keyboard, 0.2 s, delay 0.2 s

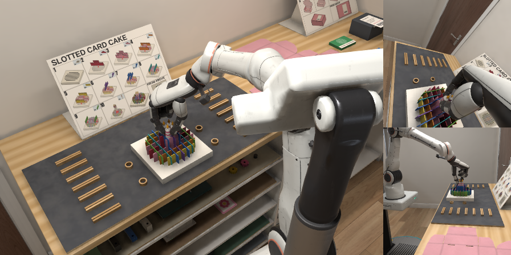R -107 784 890, -7 100 0, -99 -7 15, 2, tips 22 50 176, 23 82 177, 10 64 89, -14 61 79, -31 60 72. Base. Camera 914, -3 66 75, 100 4 0

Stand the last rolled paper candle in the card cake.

> x2
